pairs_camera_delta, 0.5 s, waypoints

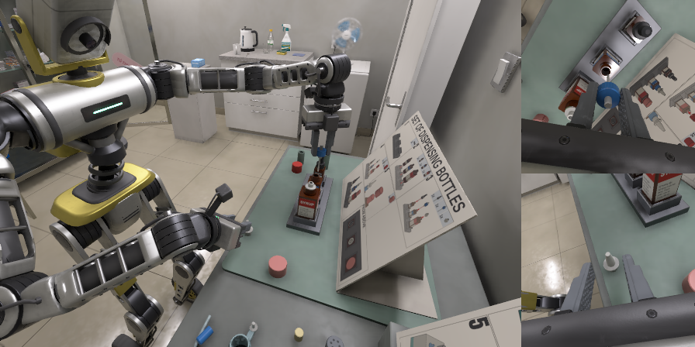R -52 117 615, 42 7 91, 86 28 -42, 36. L 162 -62 694, 1 83 56, 99 -8 10, 27. Camera 525, 0 -83 -56

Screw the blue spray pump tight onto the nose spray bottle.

R: position x=+0 y=+0 z=+0 | L: position x=-4 y=+4 z=+2 rotation rx=+0.0 ry=-1.8 rz=-1.0 grip=-10
